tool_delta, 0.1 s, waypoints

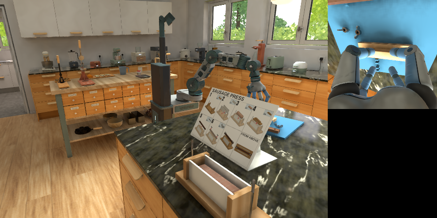R 609 454 1376, 15 98 -16, 6 15 99, 61, tips 0 -40 158, 40 0 157, 0 40 157, -40 0 158. Base. Camera 553, -1 32 95, 100 3 0

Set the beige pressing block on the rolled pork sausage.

R497496524486516500501i500500500m500500500r500500500 B500500500
